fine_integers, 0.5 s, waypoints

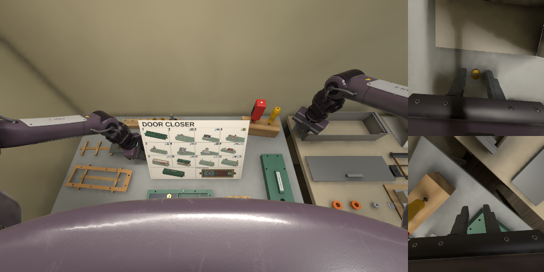R 496 -418 143, 0 0 -100, -71 -71 -1, 26. L 441 292 26, 0 -21 -98, -100 0 0, 34. Base. Head 0 60. Camera 123 -1 768, 50 0 -87, 0 -100 0
49627,-41801,14303,-28983,11989,-39,2582,44122,29183,2573,21131,-21064,2182,3373,0,0,0,-1,10487

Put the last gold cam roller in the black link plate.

49668,-41853,14283,-29013,12049,3,2582,44135,29231,1607,21188,-21096,2195,3373,-13,29,3,-5,10473
